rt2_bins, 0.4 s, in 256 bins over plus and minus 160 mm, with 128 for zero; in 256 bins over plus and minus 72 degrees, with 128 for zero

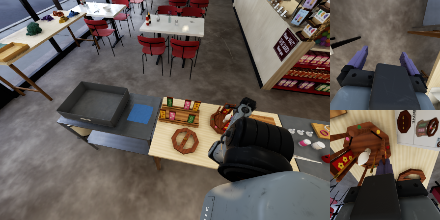R -77 -684 186, 0 0 -100, -17 99 0, 5. L 277 168 249, 18 0 -98, 0 -100 0, 94. Base. Head -66 55. Camera 190 -66 980, 24 -52 -82, -91 -41 0

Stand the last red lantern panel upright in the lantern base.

0 128 128 115 128 128 128 255 128 128 128 128 128 128 0 128 128 128 128 128
